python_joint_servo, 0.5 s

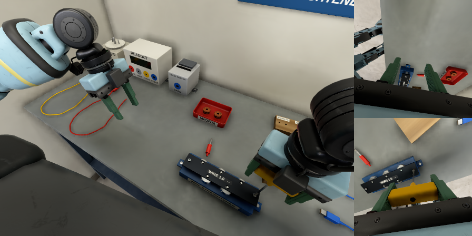R joints 119 36 -87 131 -84 91 115, 347 -113 143, 0 1 -100, -34 -94 -1, 75. L joints 86 63 -48 117 102 -98 -47, 417 273 158, -7 -33 -94, 98 -17 -1, 54. Torso joints 428. Base. Camera 175 28 484, 61 23 -76, 36 -93 0
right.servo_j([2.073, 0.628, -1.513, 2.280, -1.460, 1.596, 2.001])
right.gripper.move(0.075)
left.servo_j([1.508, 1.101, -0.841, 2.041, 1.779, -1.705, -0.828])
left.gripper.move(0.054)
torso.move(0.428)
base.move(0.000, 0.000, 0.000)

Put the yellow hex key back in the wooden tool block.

right.servo_j([2.062, 0.630, -1.480, 2.281, -1.449, 1.619, 1.620])
right.gripper.move(0.064)
left.servo_j([1.507, 1.101, -0.841, 2.041, 1.779, -1.704, -0.829])
